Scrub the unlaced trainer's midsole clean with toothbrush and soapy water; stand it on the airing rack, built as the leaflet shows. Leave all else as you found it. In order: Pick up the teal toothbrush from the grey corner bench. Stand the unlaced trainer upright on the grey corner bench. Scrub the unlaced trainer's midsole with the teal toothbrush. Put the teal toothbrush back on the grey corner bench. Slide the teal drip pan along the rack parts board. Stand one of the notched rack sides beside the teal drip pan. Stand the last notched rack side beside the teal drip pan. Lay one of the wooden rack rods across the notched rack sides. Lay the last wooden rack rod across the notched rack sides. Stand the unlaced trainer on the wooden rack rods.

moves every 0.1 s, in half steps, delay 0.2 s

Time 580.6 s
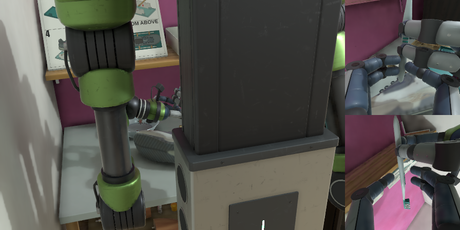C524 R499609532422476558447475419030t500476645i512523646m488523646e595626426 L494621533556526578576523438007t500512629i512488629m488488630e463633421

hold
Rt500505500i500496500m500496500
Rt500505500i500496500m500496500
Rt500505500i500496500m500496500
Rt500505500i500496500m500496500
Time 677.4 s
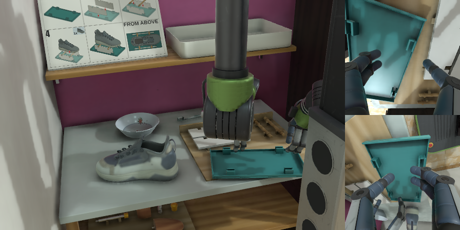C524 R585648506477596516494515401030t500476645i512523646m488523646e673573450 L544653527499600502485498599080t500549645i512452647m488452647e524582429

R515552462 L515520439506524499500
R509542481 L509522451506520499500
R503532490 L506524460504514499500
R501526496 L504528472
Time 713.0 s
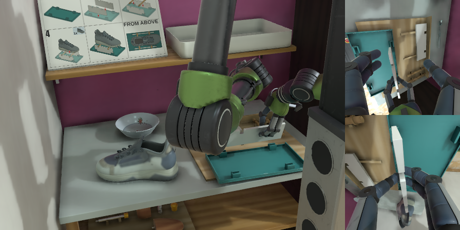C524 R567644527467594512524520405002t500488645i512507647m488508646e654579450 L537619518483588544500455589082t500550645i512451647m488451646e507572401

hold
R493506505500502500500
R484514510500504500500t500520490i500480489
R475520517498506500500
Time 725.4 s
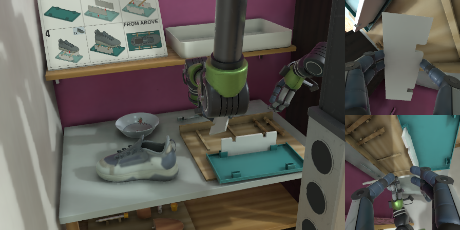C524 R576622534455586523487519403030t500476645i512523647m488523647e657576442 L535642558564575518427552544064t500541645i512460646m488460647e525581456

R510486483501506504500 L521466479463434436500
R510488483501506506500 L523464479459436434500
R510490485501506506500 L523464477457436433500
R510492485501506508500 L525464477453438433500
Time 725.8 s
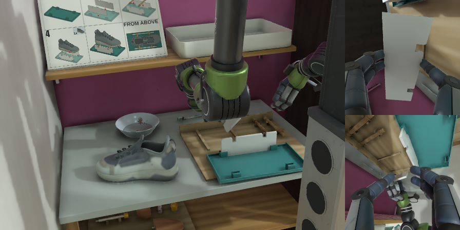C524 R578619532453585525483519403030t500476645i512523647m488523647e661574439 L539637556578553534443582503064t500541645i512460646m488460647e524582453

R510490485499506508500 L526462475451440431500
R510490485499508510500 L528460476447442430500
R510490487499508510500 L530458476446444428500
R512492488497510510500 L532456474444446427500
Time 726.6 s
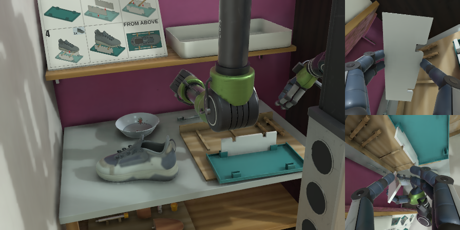C524 R581617528447580528472515405030t500476645i512523647m488523647e666571435 L548623549571521567535572440064t500541645i512460646m488460647e527582442

R512490488492512513500 L533454480435468414500
R512490488490514515500 L533458482438472412500
R510492489488514516500 L531466484438474410500
R508496489485516518500 L529480480438478409500
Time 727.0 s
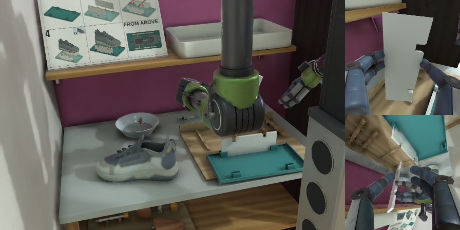C524 R583615526443577528465508407030t500476645i512523647m488523647e667569431 L554615546564516575572521434064t500541645i512460646m488460647e528582436

R504500488485516522500 L528496474436478408500
R499506490484520526500 L528518461434478410500
R497510492484520528500 L525536451433480414500
R495512491486520526500 L520546444440482425500
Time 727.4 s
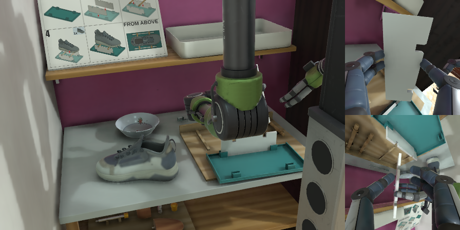C524 R584614524437573528456496410030t500476645i512523647m488523647e667568428 L559612543560512579575459449064t500541645i512460646m488460647e529582430

R495510493489516521500 L513546447452486441500
R497506495494510513500 L507532465469490463500
L503516482
hold
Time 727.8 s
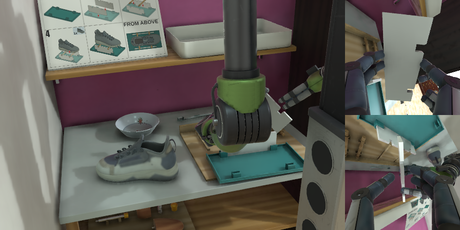C524 R583616523430565529448483416030t500476645i512523647m488523647e668567426 L562619535558514580553418476064t500541645i512460646m488460647e529580422

hold
hold
R490508503498500500500
R481518505
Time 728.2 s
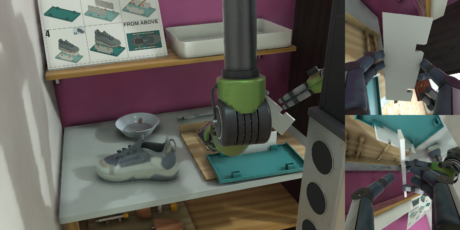C524 R583616523430564530448482417030t500476645i512523647m488523647e668566426 L562620533557515581549415481064t500541645i512460646m488460647e529580420

R468528510498498502500
R462532513498498502500
R462532513498498500500
R466528513
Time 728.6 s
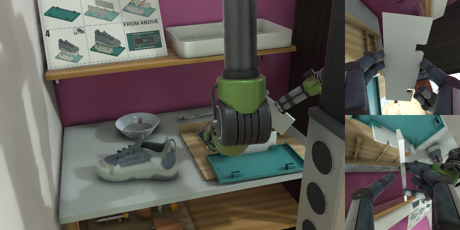C524 R580619524429564529448480417030t500476645i512523647m488523647e667568429 L563620533557515581549415481064t500541645i512460646m488460647e529580420

R475522509
R481518507
hold
R494504501
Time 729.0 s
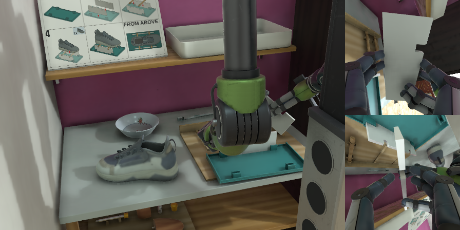C524 R574624526429565528449480416030t500476645i512523647m488523647e665571435 L562620533557515581549415481064t500541645i512460646m488460647e529580420

hold
hold
hold
Rt500505500i500494500m500495500
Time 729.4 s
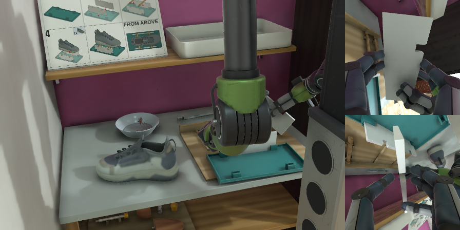C524 R573625527429565528449480416030t500476645i512523647m488523647e664572437 L562620533557515581549415481064t500541645i512460646m488460647e529580420

hold
Rt500505500i500494500m500495500
Rt500505500i500494500m500495500
Rt500505500i500494500m500495500
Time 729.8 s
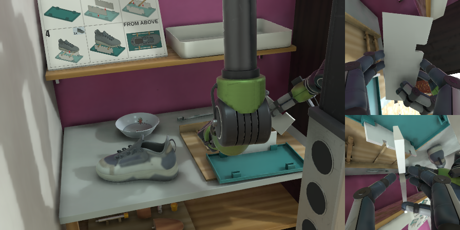C524 R573625527429565528449480416021t500480645i512518647m488519647e664572437 L562620533557515581549415481064t500541645i512460646m488460647e529580420

Rt500505500i500494500m500495500
Rt500505500i500494500m500495500
Rt500505500i500494500m500495500
Rt500500501i500494500m500495500
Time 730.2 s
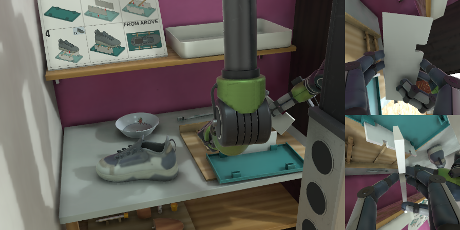C524 R573625527429565528449480416010t500486645i512511647m488514647e664572437 L562620533557515581549415481064t500541645i512460646m488460647e529580420

Rt500499500i500499499m500495500
Rm500494500
Rt500506498i500494498m500497499
Rt500515494i500488496m500492496
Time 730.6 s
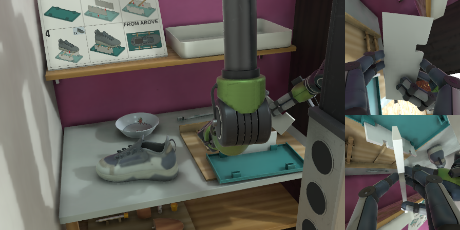C524 R573625527429565528449480417006t500486646i512509647m488509647e664572437 L562620533557515581549415480064t500541645i512460646m488460647e529580420

Rt500522489i500483492m500486492
Rt500523488i500481491m500483491
hold
Ri500481491m500484492
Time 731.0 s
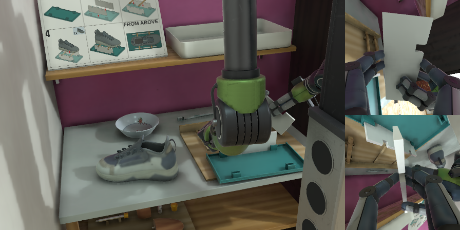C524 R573625527429565528449480416003t500488645i512508647m488508647e664572437 L562620533557515581549415480064t500541645i512460646m488460647e529580420

hold
hold
Lt500488499i500510499m500510499
Lt500499500i500501500m500500501
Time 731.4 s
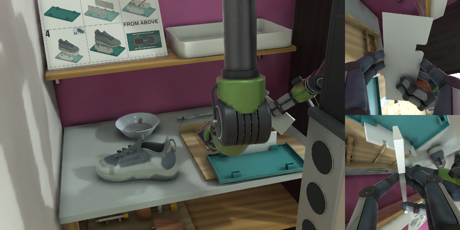C524 R573625527429565528449480417002t500489645i512507647m488508646e664572437 L562620533557515581549415480064t500541645i512460646m488460647e529580420

Lt500501500i500499500m500499500
Lt500502500i500498500m500498500
L498500498t500503500i500497500m500497500
Lt500508500i500492500m500492500
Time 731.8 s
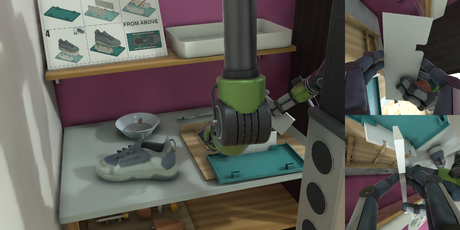C524 R573625527429565528449480417002t500489645i512507647m488508646e664572437 L562620533557515581549415480068t500543645i512458647m488458647e529580420

Lt500516500i500485500m500485500
Lt500518500i500481500m500480499
Lt500516500i500483500m500484499
Rt500521489i500480490 Lt500509500
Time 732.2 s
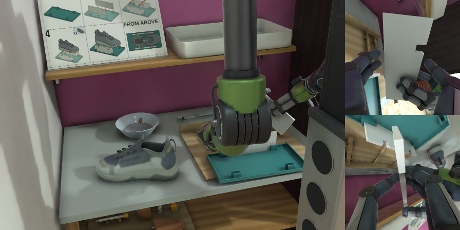C524 R573625527429565528449480416002t500489645i512507647m488508646e664572437 L562620533557515581549415481091t500555645i512447647m488447647e529580420

Lm500496500
hold
L500498498
hold
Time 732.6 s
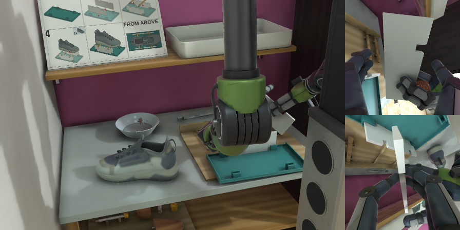C524 R573625527429565528449480416002t500488645i512507647m488508646e664572437 L562620533557515581549415481116t500567645i512434647m488434646e529580420

L497498494
L492498487
L483496475
R500500498 L474492466
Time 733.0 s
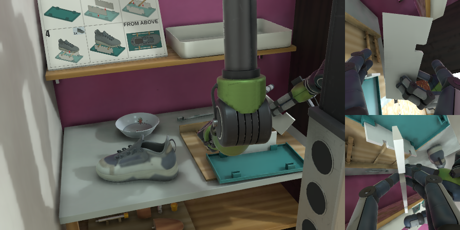C524 R573625527429565528449480416002t500488645i512507647m488508646e664572437 L562620533557515581549415481116t500567645i512434647m488434647e529580419

R503504494500498498500 L467490463498502500500
R505508491501496496500 L462488466492504499500
R508514485504492486500 L456488482478510497500
R511522477507486477500 L449488501458518494500
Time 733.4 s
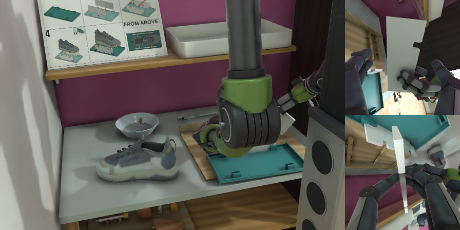C524 R573625526429565527449480416002t500488645i512507647m488508646e665572437 L558619528558515580549415481116t500567645i512434647m488434647e532579416

R513528463508478469500 L437492519444522498500
R515532452509470465500 L421504531434520507500
R510536443512458459500 L406518535433516519500
R505542438519446454500 L396534536435510529500
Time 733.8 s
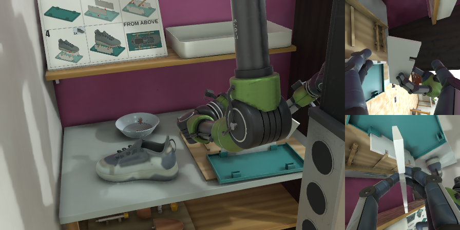C524 R576629522436573524455490411002t500489645i512507647m488508646e667572438 L549618527565531569546412496116t500567645i512434647m488434647e537579418

R492548438523436449500 L394544536442506536500
R478552440528430447500 L396552536447502535500
R471550447525432453500 L404552533455500532500
R470542453521440463500t500520490i500479489 L417548527462496525500
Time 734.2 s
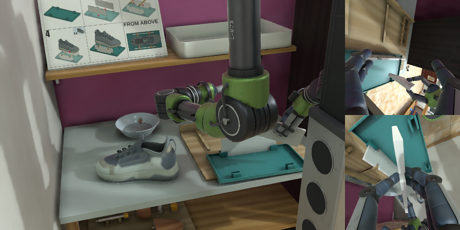C524 R576637512452586515484508402002t500489645i512507647m488508646e673571443 L532624533562563548560423523116t500567645i512434647m488434647e533582430

R478530467514456476500 L441534518475496519500
R489516478508474487500 L468520510
hold
L498500498498500502500
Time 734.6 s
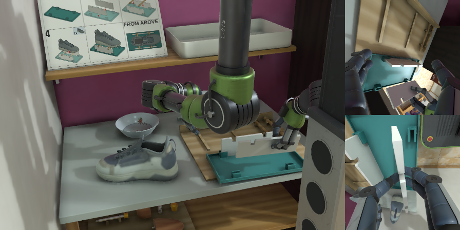C524 R572644505467593513519520404002t500488645i512507647m488508646e673573453 L519632537552578534569438538116t500567645i512434647m488434647e526582441

R500498498500500500500
hold
hold
R494506487498502502500
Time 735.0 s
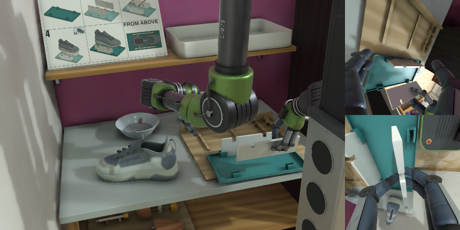C524 R572645504467594513522520405002t500488645i512507647m488508646e673573453 L518633537551580533569440539116t500567645i512434647m488434647e525582442

R489514476498504502500
R485520466498504502500
R485520466498504502500
R487518474
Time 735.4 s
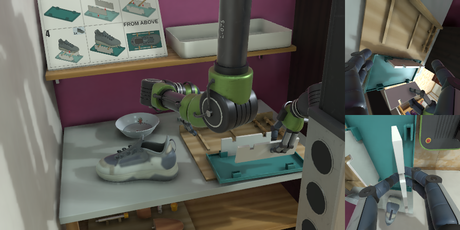C524 R571646502467594512520519404002t500488645i512507647m488508646e672573455 L518633537551580533569440539116t500567645i512434647m488434647e525582442

R494516487
R497514494
R500514498
R500512498
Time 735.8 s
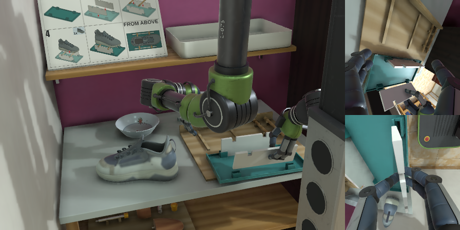C524 R569649499467594512519519404002t500488645i512507647m488508646e672574459 L518633537551580533569440539116t500567645i512434647m488434647e526582442

R501510496
R503508494
hold
R503502494
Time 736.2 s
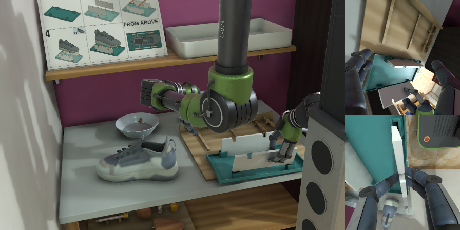C524 R569651498467594512519519404002t500488645i512507647m488508646e671575460 L518633537551580533569440539116t500567645i512434647m488434647e526582442

R501502494498500500500
R500502502482500496500
R498502514467500493500
R497502522454500494500
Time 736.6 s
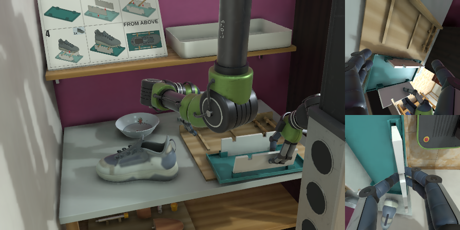C524 R569652498467594511519518403002t500488645i512507647m488508646e671575460 L518633537551580533569440539116t500567645i512434647m488434647e526582442

R497502524454500496500t500520491m500483491
R499500518468500498500
R505500511
R508500503
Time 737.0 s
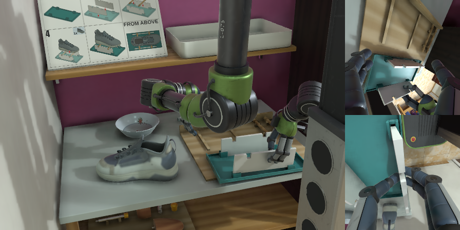C524 R569653501471595488519494402002t500488645i512507647m488508646e664576453 L518633537551580533569440539116t500567645i512434647m488434647e526582442

R508500499
R504504499500500498500
R500510498501500496500
R498516498
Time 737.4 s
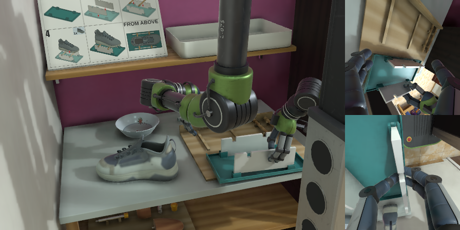C524 R570653501471594484519489402002t500488645i512507647m488508646e661577451 L518633537551580533569440539116t500567645i512434647m488434647e526582442

R498516498
R500514498
R500512498
R500508498
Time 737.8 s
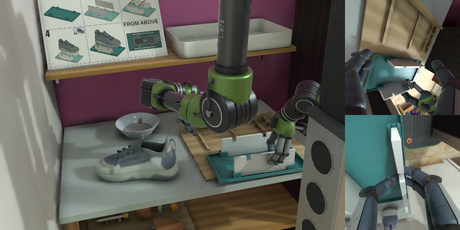C524 R569656501473595484519489402002t500488645i512507647m488508646e660578452 L518633537551580533569440539116t500567645i512434647m488434647e525582442

hold
hold
Rt500520491i500479488
hold
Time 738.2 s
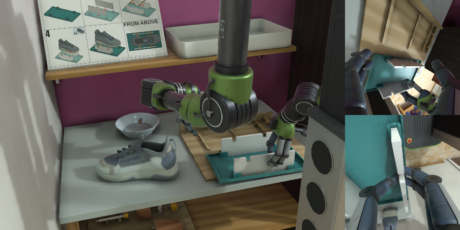C524 R569657501473595484519489402002t500488645i512507647m488508646e660578452 L518633537551580533569440539116t500567645i512434647m488434647e526582442

hold
Rt500510496i500489495m500492496
Rt500501500i500500501m500500501
R502502498t500498500i500501500m500501500
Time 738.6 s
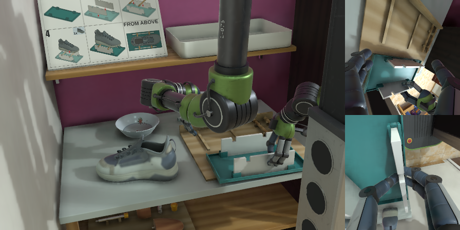C524 R569657501473595484519489402002t500488645i512507646m488508646e660578452 L518633537551580533569440539116t500567645i512434647m488434647e526582442

Rt500497500i500502500m500502500
Rt500496500i500503499m500503499
Rt500493500i500510500m500509500
Rt500492500i500512500m500510500
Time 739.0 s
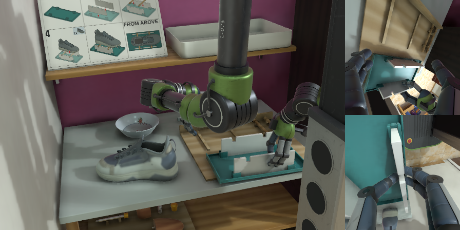C524 R569657501473595484519489402007t500485646i512509647m488510647e660578452 L518633537551580533569440539116t500567645i512434647m488434647e526582442

Rt500495500m500508500
Ri500505500
Rm500502500
hold
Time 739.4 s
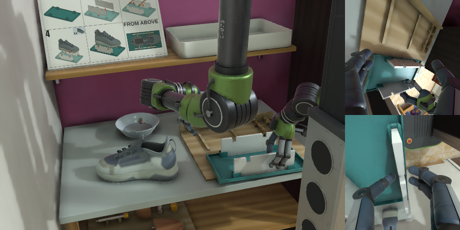C524 R569657501473595484519489402025t500478646i512520647m488519646e660578452 L518633537551580533569440539116t500567645i512434647m488434647e526582442

R500498500
R500492500
R500484500
R500470498
